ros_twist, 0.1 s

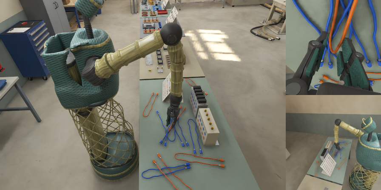R 560 -316 73, -15 -20 -97, 79 -61 1, 28. Base. Camera 307 -1196 1141, 4 76 -65, 99 -10 -5

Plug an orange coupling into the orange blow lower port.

twist: {linear: {x: 0.088, y: 0.098, z: 0.187}, angular: {x: 0.24, y: -0.18, z: -0.04}}
gripper: {position: 0.028}
cmd_vel: {linear: {x: 0.000, y: 0.000}, angular: {z: 0.00}}
